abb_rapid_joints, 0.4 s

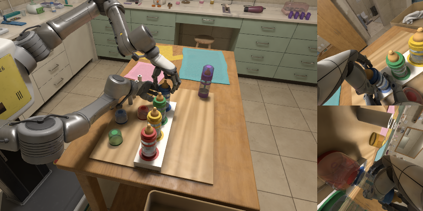R joints 88 6 -89 82 16 -44 4, 654 328 939, 92 11 -39, -19 96 -19, 48, tips 13 16 134, 25 81 135, 7 80 135, -11 77 132. L joints 105 82 -107 119 68 -53 72, 662 328 1005, -1 -1 -100, -100 -5 1, 57, tips 13 -14 134, 26 -88 136, 7 -88 135, -11 -43 71. Torso joints 625. Base. Camera 858 -357 1499, -24 73 -64, 94 33 2
T_ROB_R: MoveAbsJ [88.3,5.7,-89.5,82.4,15.8,-44.3,3.7], vmax, fine, tool0;
T_ROB_R: g_MoveTo 48.5;
T_ROB_R: Set_thumb [12.9,15.8,133.9];
T_ROB_R: Set_index [25.3,81.2,135.0];
T_ROB_R: Set_middle [6.8,79.8,135.3];
T_ROB_R: Set_ring [-11.4,76.5,132.1];
T_ROB_L: MoveAbsJ [105.3,81.8,-107.1,118.9,67.9,-52.9,72.1], vmax, fine, tool0;
T_ROB_L: g_MoveTo 57.3;
T_ROB_L: Set_thumb [12.6,-14.0,134.3];
T_ROB_L: Set_index [25.7,-87.6,135.6];
T_ROB_L: Set_middle [7.1,-87.5,135.4];
T_ROB_L: Set_ring [-10.5,-43.4,71.4];
Set_torso [625.4];
Set_base [0.0,0.0,0.0];

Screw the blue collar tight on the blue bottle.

T_ROB_R: MoveAbsJ [88.4,5.7,-89.5,82.3,16.0,-44.3,3.6], vmax, fine, tool0;
T_ROB_R: g_MoveTo 33.5;
T_ROB_R: Set_thumb [8.9,40.3,128.9];
T_ROB_R: Set_index [24.5,68.4,132.4];
T_ROB_R: Set_middle [6.0,71.5,132.5];
T_ROB_R: Set_ring [-10.9,72.7,130.8];
T_ROB_L: MoveAbsJ [107.8,70.2,-106.9,115.8,72.4,-83.4,117.8], vmax, fine, tool0;
T_ROB_L: g_MoveTo 57.1;
T_ROB_L: Set_thumb [12.5,-14.3,134.3];
T_ROB_L: Set_index [25.8,-87.8,135.6];
T_ROB_L: Set_middle [7.1,-87.0,135.4];
T_ROB_L: Set_ring [-10.6,-44.1,70.6];
